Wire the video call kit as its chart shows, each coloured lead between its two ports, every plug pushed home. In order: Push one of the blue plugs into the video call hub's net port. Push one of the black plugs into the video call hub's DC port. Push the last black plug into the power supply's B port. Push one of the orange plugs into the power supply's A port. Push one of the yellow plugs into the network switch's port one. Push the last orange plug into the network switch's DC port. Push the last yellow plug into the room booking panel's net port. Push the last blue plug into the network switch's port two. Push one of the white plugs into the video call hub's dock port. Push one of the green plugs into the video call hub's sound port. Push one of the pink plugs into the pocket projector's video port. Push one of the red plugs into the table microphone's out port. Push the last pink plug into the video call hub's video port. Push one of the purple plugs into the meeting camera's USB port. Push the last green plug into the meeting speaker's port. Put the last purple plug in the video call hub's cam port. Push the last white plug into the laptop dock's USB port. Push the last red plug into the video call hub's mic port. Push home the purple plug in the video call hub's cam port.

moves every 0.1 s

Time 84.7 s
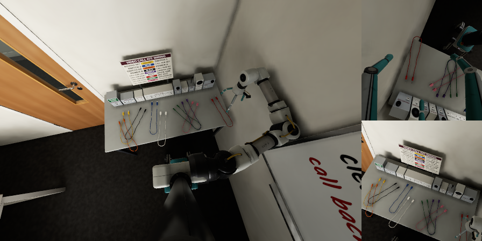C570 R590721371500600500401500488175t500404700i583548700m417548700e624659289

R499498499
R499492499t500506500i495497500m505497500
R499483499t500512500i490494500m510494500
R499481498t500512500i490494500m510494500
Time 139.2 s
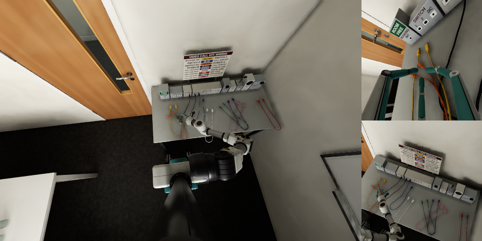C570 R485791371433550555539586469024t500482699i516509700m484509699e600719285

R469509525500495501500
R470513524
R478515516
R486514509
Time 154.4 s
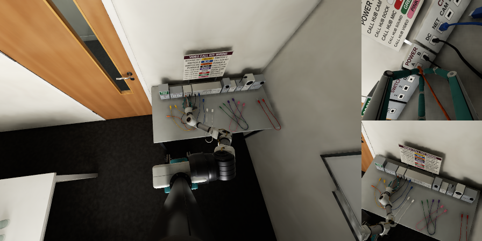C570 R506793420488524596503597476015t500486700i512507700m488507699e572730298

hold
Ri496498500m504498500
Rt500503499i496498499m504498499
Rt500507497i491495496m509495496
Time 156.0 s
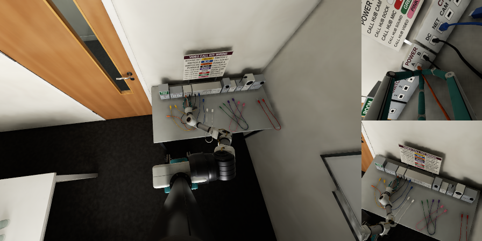C570 R506793420488524596503597476002t500494698i506503699m493504699e572730298

R498495507
R498496509
R498496510i497498499m503498499
R499496512t500499500i498498499
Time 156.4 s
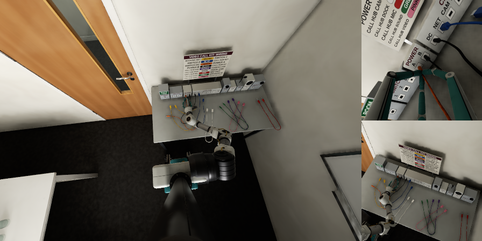C569 R506792422488524596503597476002t500494698i507504699m492505699e571730299

R499496512i498499499m503498499
R499496509m503498499
R499496508t500500501i494496498m507496498
Rt500503500i490494496m511493496
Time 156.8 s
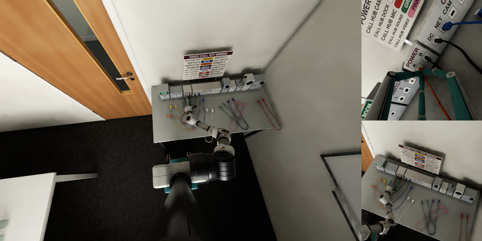C569 R506792423488524596503597476002t500497697i508505699m491505699e570730300

Rt500503499i488492495m513492495
Ri489493496m512493496
Rt500501500m511493496
Rt500502500
Rt500503500i488492496m513492495
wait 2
R499496508i489493496m512493496
R499496509t500502500i490493496m511493496
Rt500501500m510494496
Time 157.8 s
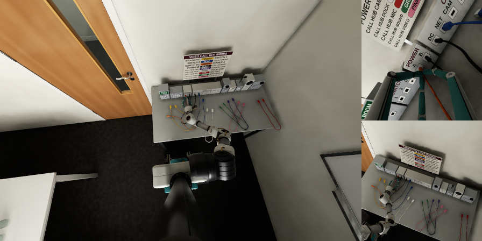C569 R505792424488525596503597476001t500498696i507505699m492506700e570730301

Rt500500501i491494497m509494497
Ri492494497
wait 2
R500496505t500498501i493495498m507495497
R501496501t500493502i499498499m502498498
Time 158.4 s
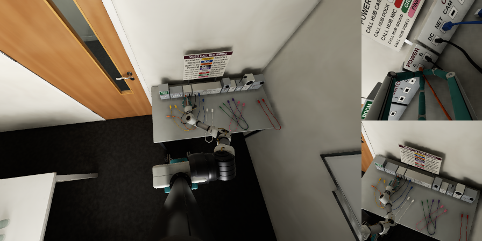C569 R506792423488525596503597476002t500498697i508505699m492506700e570730300

R501496500t500487502i505502500m496501499
Rt500486502i507504500m494503500
Rt500489502i508504501m493504501
R499498499t500496501i506503501m496503501
